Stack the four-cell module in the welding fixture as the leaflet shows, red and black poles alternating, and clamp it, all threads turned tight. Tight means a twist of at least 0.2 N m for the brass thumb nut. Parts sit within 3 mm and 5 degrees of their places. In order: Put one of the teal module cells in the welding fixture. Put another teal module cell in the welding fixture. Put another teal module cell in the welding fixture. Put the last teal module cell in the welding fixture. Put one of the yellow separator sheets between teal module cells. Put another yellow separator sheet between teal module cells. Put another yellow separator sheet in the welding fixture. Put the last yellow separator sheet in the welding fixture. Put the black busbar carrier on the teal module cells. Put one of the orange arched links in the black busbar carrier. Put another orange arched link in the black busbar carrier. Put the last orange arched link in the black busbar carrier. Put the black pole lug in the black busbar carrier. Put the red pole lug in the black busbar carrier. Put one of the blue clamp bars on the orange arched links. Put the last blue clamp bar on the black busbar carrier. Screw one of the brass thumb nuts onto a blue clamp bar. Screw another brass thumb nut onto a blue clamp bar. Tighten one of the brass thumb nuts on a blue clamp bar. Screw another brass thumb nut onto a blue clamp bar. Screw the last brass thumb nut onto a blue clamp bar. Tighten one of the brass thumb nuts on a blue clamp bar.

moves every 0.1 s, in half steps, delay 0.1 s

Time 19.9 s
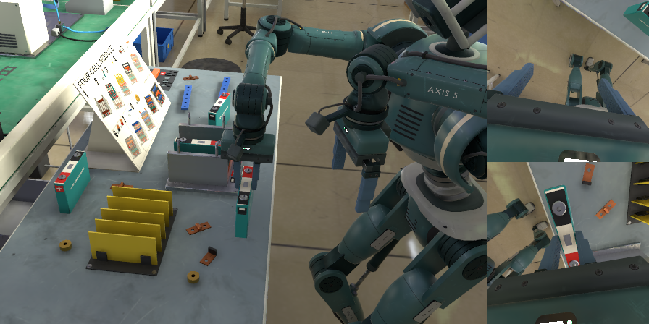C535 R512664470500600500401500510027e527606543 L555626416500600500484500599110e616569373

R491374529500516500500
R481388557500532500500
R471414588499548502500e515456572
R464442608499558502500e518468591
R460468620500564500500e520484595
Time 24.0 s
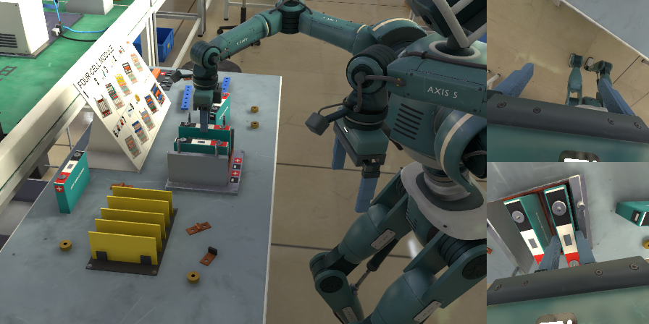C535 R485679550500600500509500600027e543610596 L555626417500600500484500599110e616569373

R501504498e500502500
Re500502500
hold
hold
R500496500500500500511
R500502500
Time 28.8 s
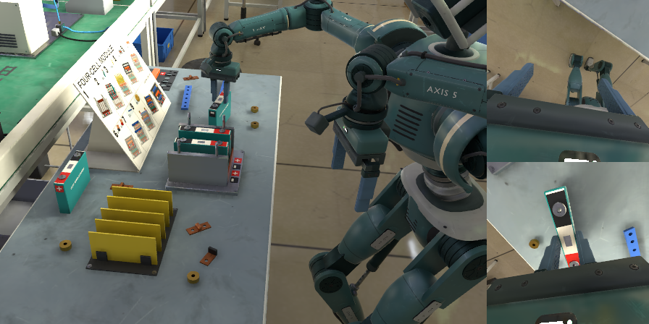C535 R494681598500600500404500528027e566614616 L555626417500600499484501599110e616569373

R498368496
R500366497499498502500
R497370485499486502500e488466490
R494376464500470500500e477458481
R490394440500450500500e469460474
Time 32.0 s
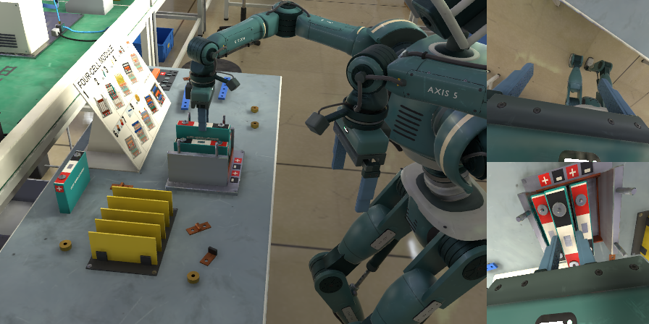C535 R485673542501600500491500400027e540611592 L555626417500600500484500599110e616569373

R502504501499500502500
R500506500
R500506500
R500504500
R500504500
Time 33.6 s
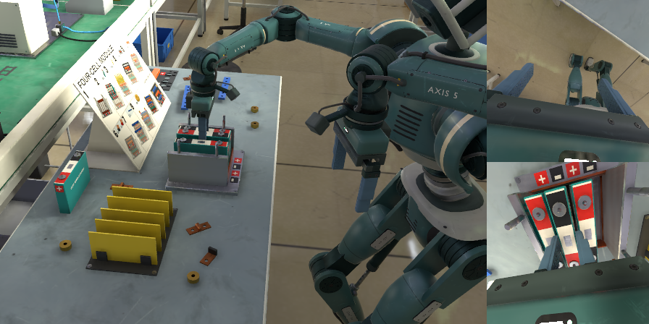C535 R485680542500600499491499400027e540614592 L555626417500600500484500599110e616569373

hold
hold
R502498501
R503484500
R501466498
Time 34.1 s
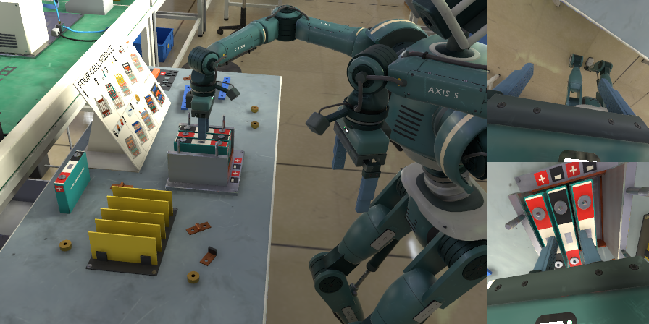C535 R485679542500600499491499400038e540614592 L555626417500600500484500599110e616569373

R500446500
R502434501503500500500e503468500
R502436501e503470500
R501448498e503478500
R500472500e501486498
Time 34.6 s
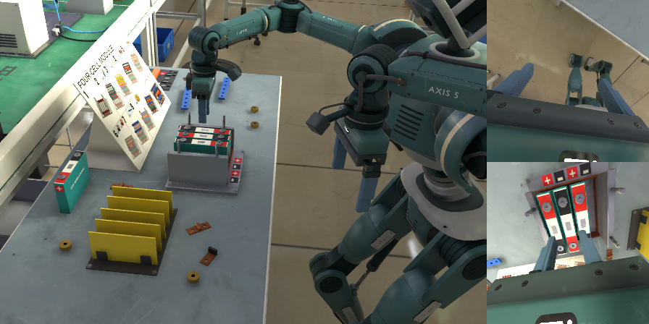C535 R485665542500600500491500400038e540609592 L555626416500600500484500599110e616569373

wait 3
R500500500
hold
hold
R499502502
hold
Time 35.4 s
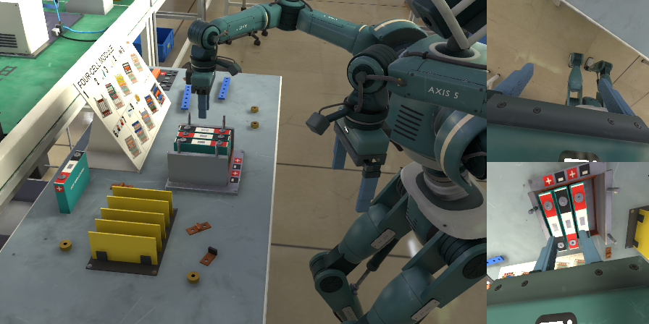C535 R485662542500600500491500400038e541607592 L555626416500600500484500599110e616569373

hold
hold
B504500503
B514501512
B529503525
B543506538
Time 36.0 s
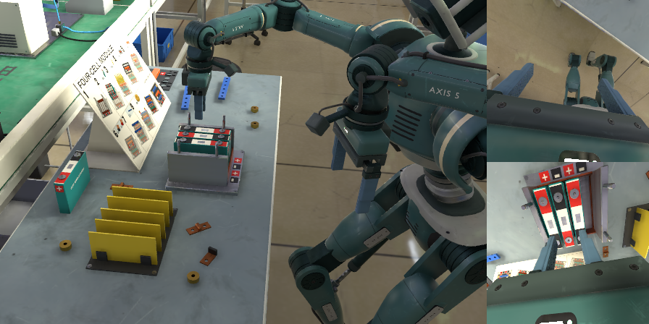C535 R481662539500600500493500400038e537607590 L554626414499600499482501598110e615569373

B553508547
B559508552
B560508553
B555508549
B546507541
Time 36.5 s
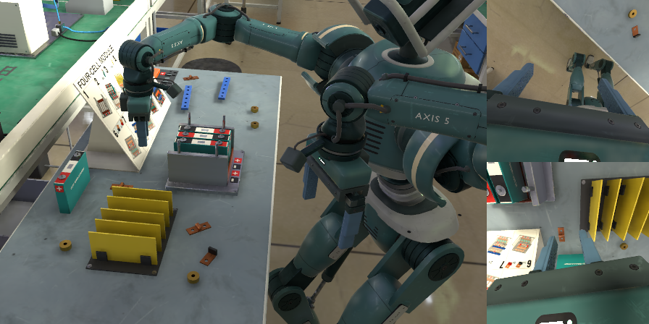C535 R450663506500600500509500400038e496607565 L542626395500600499467500594110e610569364

B534504531
B520502518
hold
hold
hold
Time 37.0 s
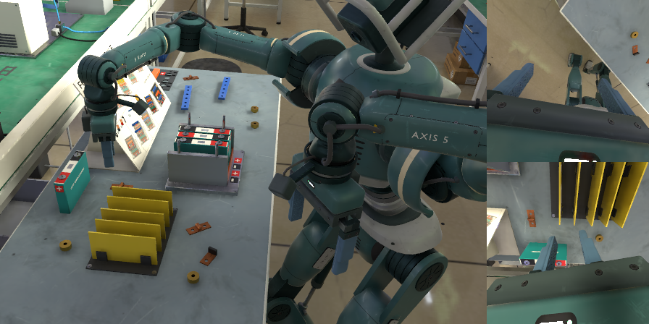C535 R434663484500600500519500402038e474607547 L536626383500600500458500591110e607569358

hold
hold
hold
hold
R491502505500516500508
R480504512500532500500
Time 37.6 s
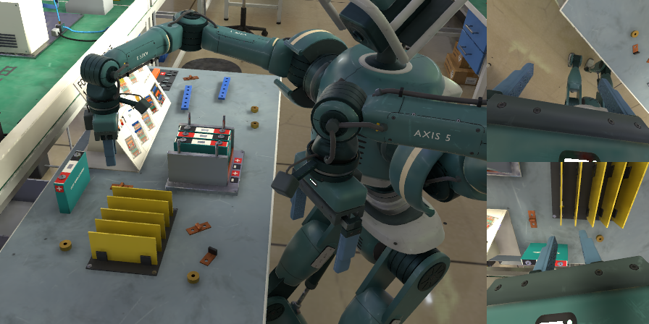C535 R435663485500600500519500402038e475607548 L537626383500600499458500591110e607569358

R468504520500550500500
R461504525500564500500
R457506527500572500500
R456508528500572500500
R456506528500572500500
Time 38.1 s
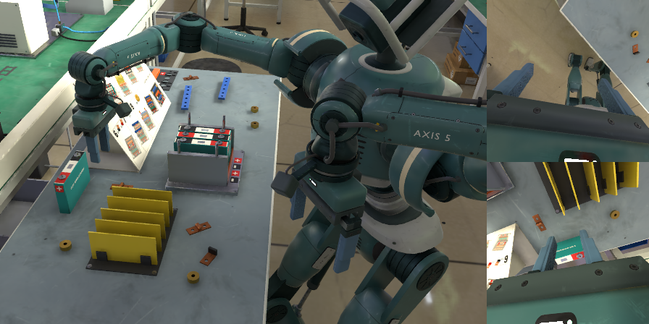C535 R426664490500600500472500404045e475608547 L537626383500600499458500591110e607569358

R456506528500574500500
R456506528500572500500
R456508528500572500500
R456506528500572500500
R456506528502572501500e496496476
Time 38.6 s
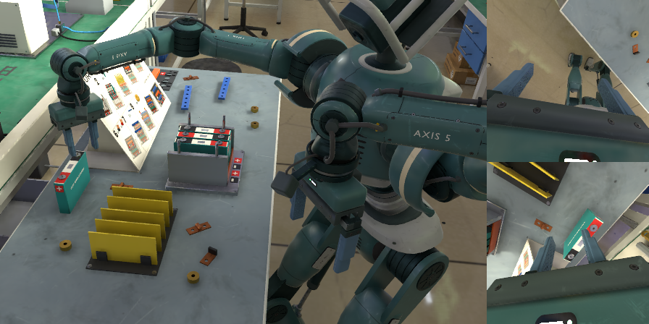C535 R414665497501600500418501442046e473609543 L537626383500600499458500591110e607569358

R458510528502570501500
R461514525499566502500
R468526520500552500500
R477534515500538500500
R486534507502520501500
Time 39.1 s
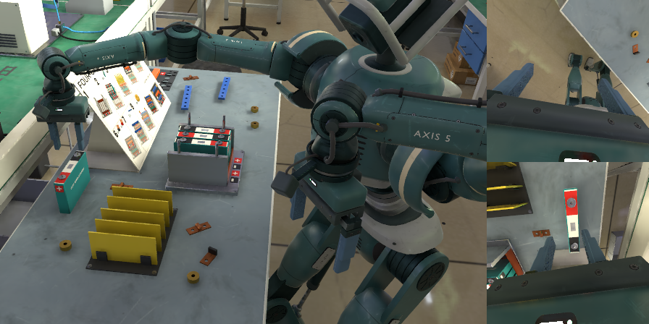C535 R404669504500600500400500499046e472611536 L537626383500600499458500591110e607570358

R495528503502508501500
R500516500
R500506500
hold
hold
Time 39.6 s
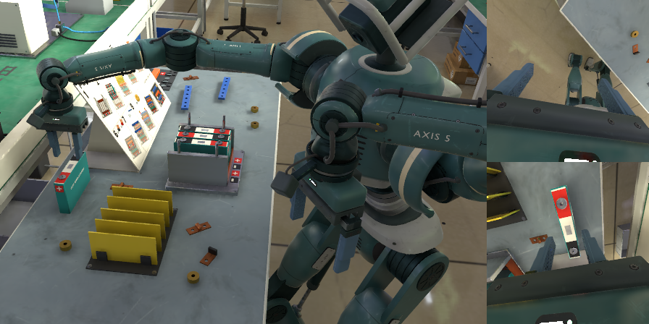C535 R402675505500600501400500509046e471614534 L537626383500600499458500591110e607570358

R500516500
R499530502497500500500
R499538502
R499536502
R498530499
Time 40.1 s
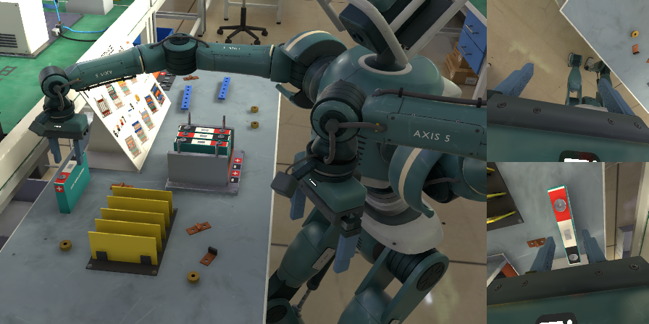C535 R402680505500600499400500509046e471617534 L537626383500600499458500591110e607570358

R500520500500500500460
R500512500500500500460
R500504500500500500460
R500500500500500500467
hold
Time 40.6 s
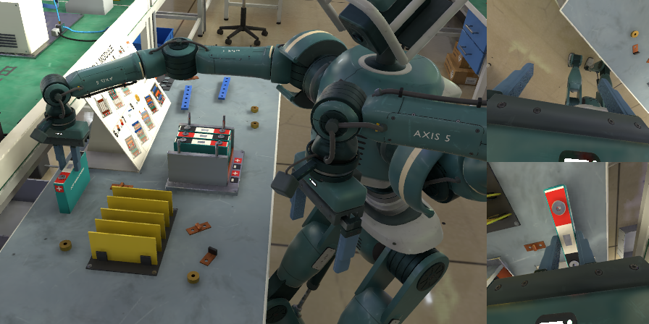C535 R402685505500600499400500509027e471619533 L537626383500600499458500591110e607570358

hold
R500494500
R501474498
R501444498
R503402497
R507372498499504502500
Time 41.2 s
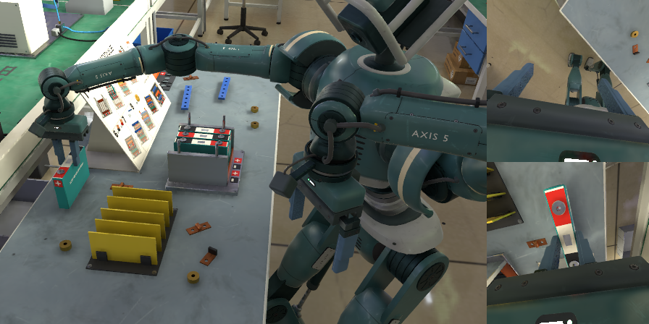C535 R402678505501600500400501509027e471617534 L536626383500600499458501591110e607570358

R514362499499508502500
R521366500500510500500
R533370499500516500500
R545376496499522502500
R566390493499532502500
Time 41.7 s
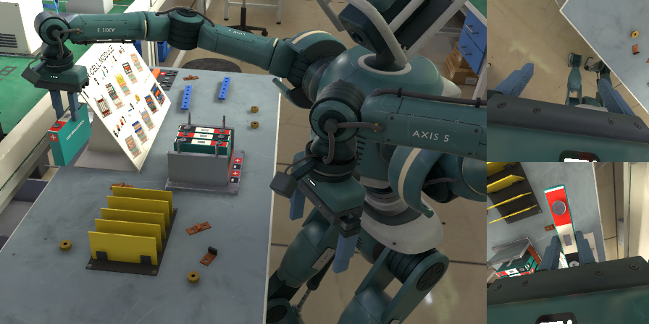C535 R406648505500600500401500517027e473602538 L537626383500600499458500591110e607570358

R585406492500542500500
R604436493500552500500e533472572
R619462495500560500500e538484579
R625484506498566499500e541498581
R625492519498568499500e544510578
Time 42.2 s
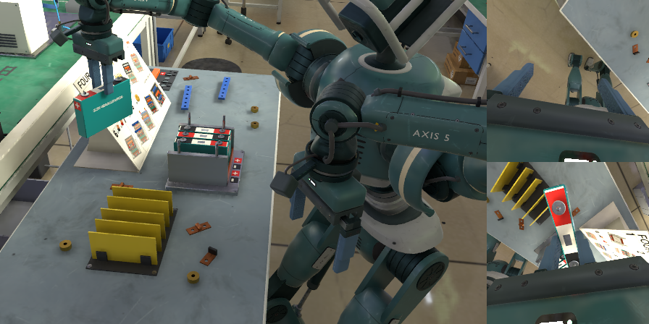C535 R433628504499600500420499560027e481593555 L537626383500600500458500591110e607569358

R622496534498568499500e548514577
R619496548498568499500e554522576
R615496559498568499500e558530574
R610500565501568498500e560538571
R601518566501562498500
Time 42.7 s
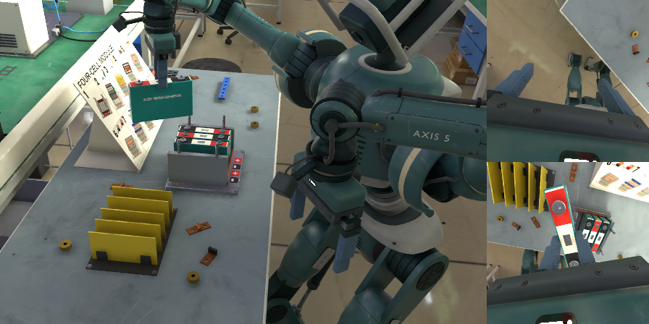C535 R464628515498600500471500596027e495599576 L537626383500600500458500591110e607569358

R589542562498556499500
R565568547498540499500
R539586528501524498500
R518584510501512498500
R506570502
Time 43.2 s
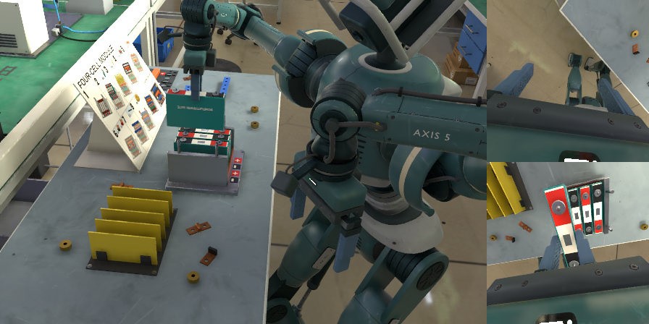C535 R482645527498600501508500600027e511614591 L537626383500600500458500591110e607569358

R502548501
R502532501
R501514498
hold
hold
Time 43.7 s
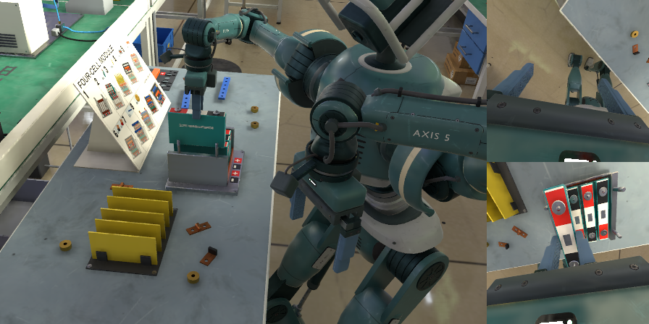C535 R482656527499600500508500600027e515618593 L537626383500600499458500591110e607569358

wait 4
R503494500
hold
hold
R500494500
hold
R502496494
R505498491
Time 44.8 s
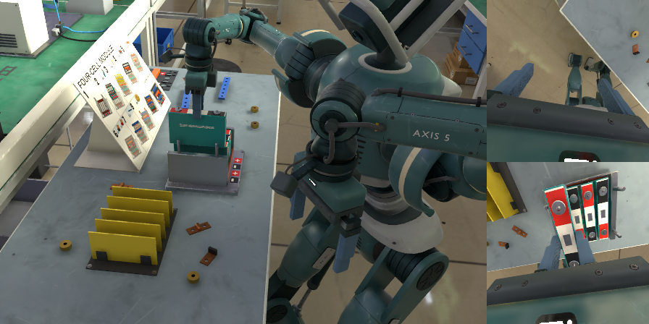C535 R482656527499600500508500600027e515618593 L537626383500600499458500591110e607569358

R506498490501500498500
R506498490
hold
R503500497
R500506500
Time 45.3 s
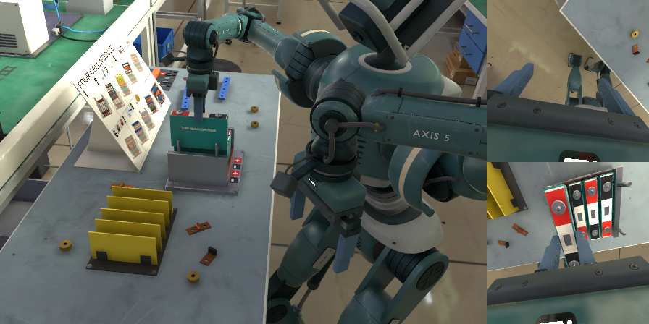C535 R483656525500600501508499600027e513617592 L537626383500600499458500591110e607569358

R500516500
R502530501
R502542501
R500546500
R500542500
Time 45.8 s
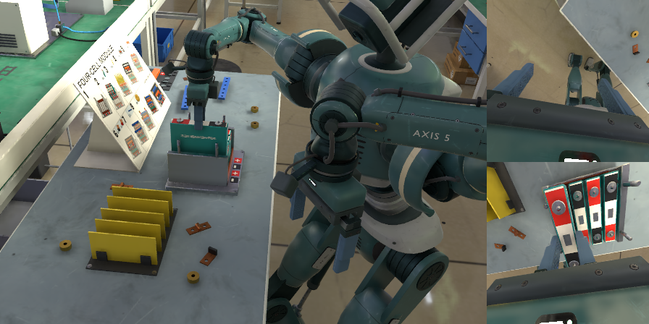C535 R483664525499600501509500600027e515618593 L537626383500600499458500591110e607569358

R501532498
R501522498
R500508500
R500498500
hold
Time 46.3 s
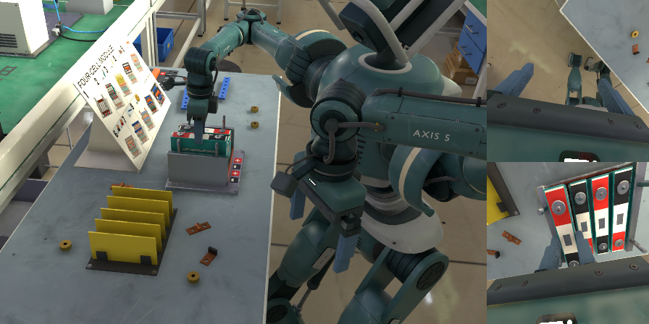C535 R483673525499600500508500600027e515618593 L537626383500600499458500591110e607569358

hold
R501496498
R503498500497502500500
R503502500
R500504500
R500506500
R500506500
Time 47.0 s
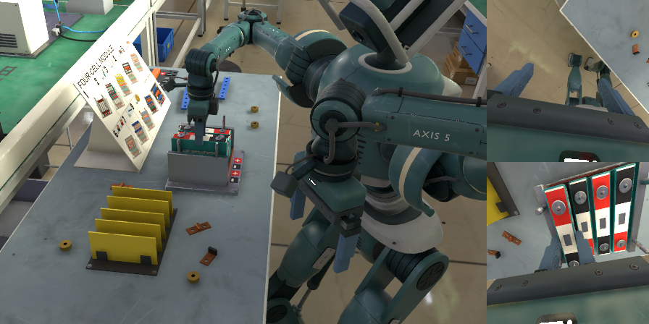C535 R484674525500600499509501600027e516619593 L537626383500600499458500591110e607569358

R501506498
R501506498
R500506500
R500506500
R500506500
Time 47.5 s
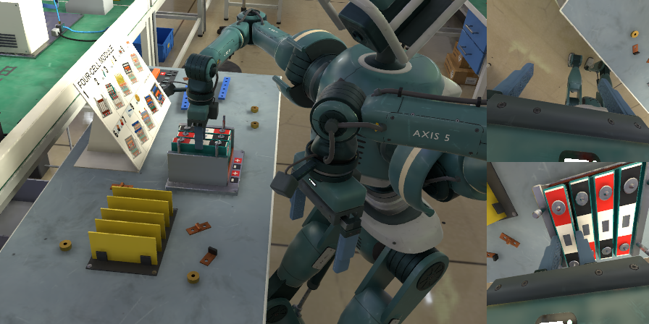C535 R484677525500600499509501600027e516619593 L537626383500600499458500591110e607569358

R501506498
R500502500
R500498500
hold
hold
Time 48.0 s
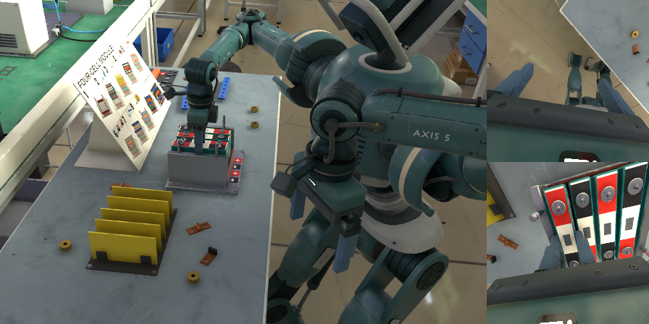C535 R484679525500600499509501600027e516619593 L537626383500600499458500591110e607569358

R501500498500500500511
hold
R502500501
hold
hold
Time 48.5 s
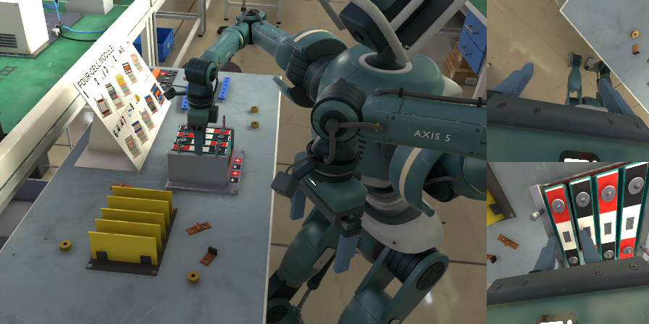C535 R484679525499600499509501600038e516619593 L537626383500600499458500591110e607569358

R500488500
R500472500
R502452501
R503434500
R501432498
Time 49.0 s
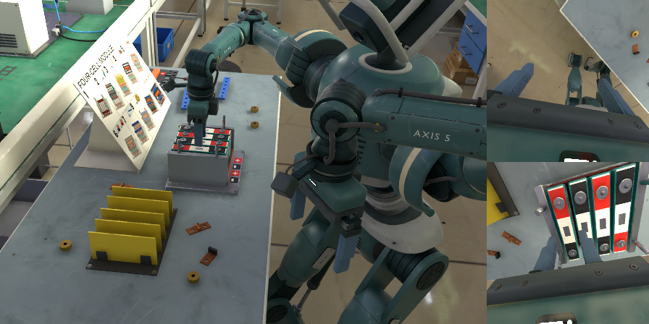C535 R484672525499600499509501600038e516619593 L537626383500600500458500591110e607569358

R500444500
R500464500
hold
R500498500
hold
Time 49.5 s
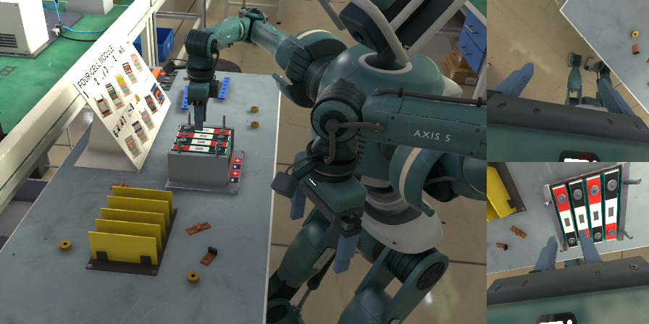C535 R484662525499600499509501600038e515618593 L537626383500600499458500591110e607569358

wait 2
B499500498
B499500487
B500500469
B500501451
B500501440
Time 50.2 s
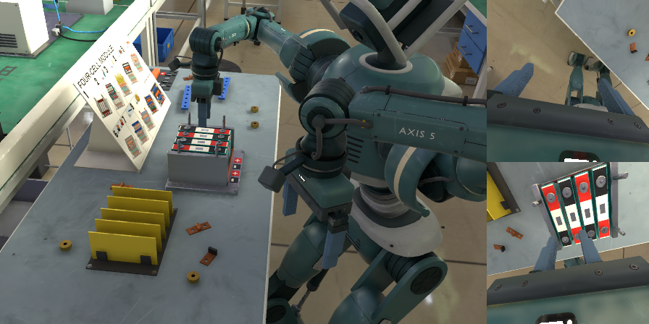C535 R487662531499600499515501599038e520617596 L532626386500600500463500593110e603569357

B499501438
B499501442
B499501455
B500501472
hold
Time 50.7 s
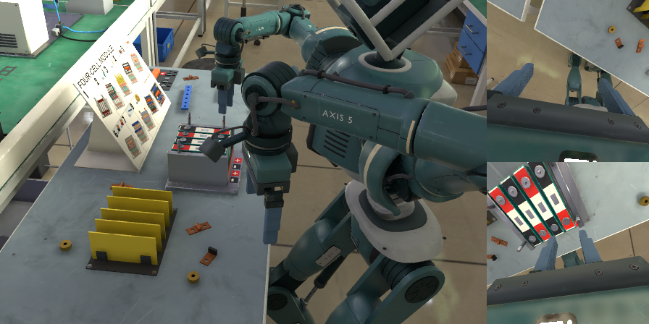C535 R500662549499600499534501594038e547618606 L515626398500600499482501598110e578569356

hold
hold
hold
hold
R486500483500498500490
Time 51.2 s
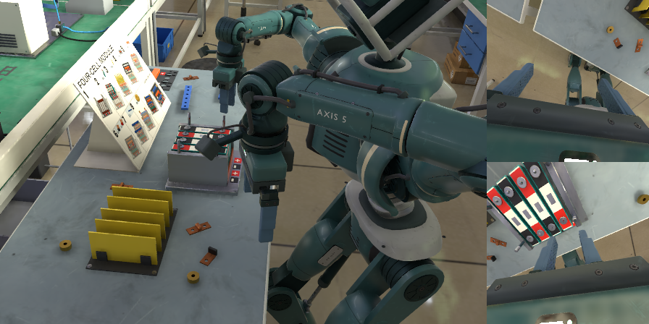C535 R501662549499600499535501594038e549618606 L515626398500600500483500599110e576569356

R470500462500496500500
R450502438500492500500
R436502421500490500500
R428502408500488500500
R426502404500488500500
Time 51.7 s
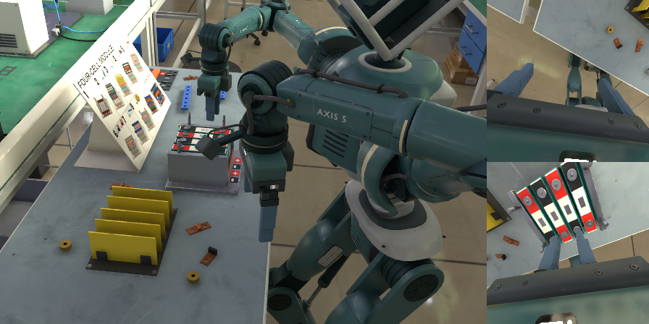C535 R490662535500600500529500596028e531611601 L515626398500600499483501599110e576569356

R426502404500488500500e394466422
R426502404499488502500
R425502406499488502500
R425504406497488500500
R426512404497488500500
